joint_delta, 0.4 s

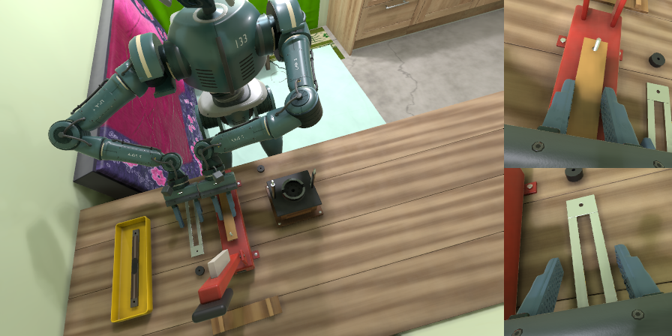R joints 70 66 -111 129 1 -62 -83, 443 -252 27, 77 -1 -64, 0 -100 1, 58. L joints 85 -9 -108 90 37 -86 -71, 480 -121 85, 76 0 -65, -1 -100 -1, 30. Torso joints 410. Base. Camera 784 -19 803, -52 2 -85, 24 96 -13

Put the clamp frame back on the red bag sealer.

R485491497485482505512500 L498499498497500503499492 B500500500
